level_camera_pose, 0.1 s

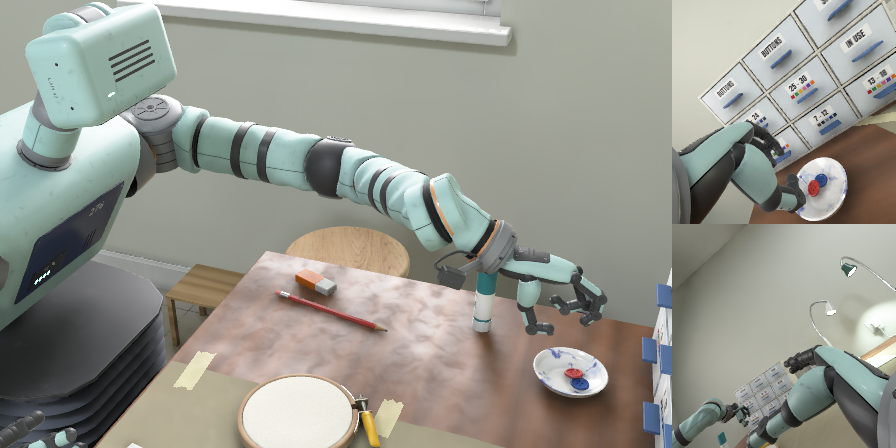R -243 445 438, 71 -9 70, 61 -41 -68, 81, tips 13 -10 103, 18 89 104, 3 90 105. L 268 503 652, 36 90 -24, -91 39 12, 17, tips 14 -19 91, 14 -60 92, 5 -36 62. Camera 571, 0 49 87, 100 0 0
R439611359571491570561459432081t500500500i500500500m500500500 L567626413536590476409539512017t500500500i500500500m500500500

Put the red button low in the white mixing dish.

L562620413537585463410542506035t499514505i498485506m500500499
